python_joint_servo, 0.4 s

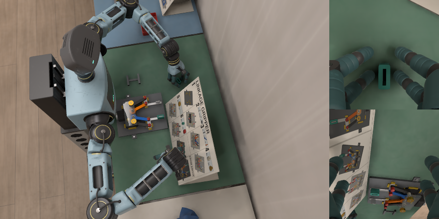R joints 70 100 -66 130 -70 86 21, 322 -323 146, -4 26 -96, -99 -17 0, 103, tips 19 -60 131, 19 59 131, -19 60 131, -19 -60 131. L joints 70 51 -86 113 -105 59 -93, 457 89 27, 18 -39 -90, -91 -41 0, 26, tips 19 21 131, 19 -21 131, -19 -21 131, -19 21 131. Torso joints 661. Base. Camera 275 -578 1371, 5 36 -93, 98 -18 -2
right.servo_j([1.229, 1.743, -1.146, 2.267, -1.225, 1.502, 0.364])
right.gripper.move(0.103)
right.move_thumb(0.019, -0.060, 0.131)
right.move_index(0.019, 0.059, 0.131)
right.move_middle(-0.019, 0.060, 0.131)
right.move_ring(-0.019, -0.060, 0.131)
left.servo_j([1.224, 0.889, -1.505, 1.978, -1.830, 1.029, -1.631])
left.gripper.move(0.026)
left.move_thumb(0.019, 0.021, 0.131)
left.move_index(0.019, -0.021, 0.131)
left.move_middle(-0.019, -0.021, 0.131)
left.move_ring(-0.019, 0.021, 0.131)
torso.move(0.661)
base.move(0.000, 0.000, 0.000)

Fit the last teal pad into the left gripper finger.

right.move_index(0.019, 0.060, 0.131)
left.servo_j([1.225, 0.888, -1.505, 1.979, -1.831, 1.029, -1.630])
left.gripper.move(0.015)
left.move_thumb(0.019, 0.016, 0.131)
left.move_index(0.019, -0.016, 0.131)
left.move_middle(-0.019, -0.016, 0.131)
left.move_ring(-0.019, 0.016, 0.131)
